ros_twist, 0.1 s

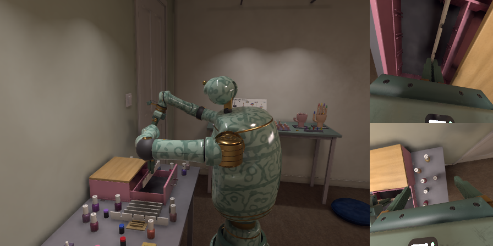R 558 -317 267, 38 4 -92, 9 -100 -1, 110. L 484 -48 104, 0 0 -100, 100 0 0, 3. Base. Camera 97 1113 661, 17 -96 -23, -98 -18 1

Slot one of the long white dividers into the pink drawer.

right_twist: {linear: {x: 0.000, y: 0.000, z: 0.000}, angular: {x: 0.00, y: 0.00, z: 0.00}}
right_gripper: {position: 0.110}
left_twist: {linear: {x: -0.006, y: 0.011, z: -0.047}, angular: {x: 0.00, y: 0.00, z: 0.00}}
left_gripper: {position: 0.000}
cmd_vel: {linear: {x: 0.000, y: 0.000}, angular: {z: 0.00}}
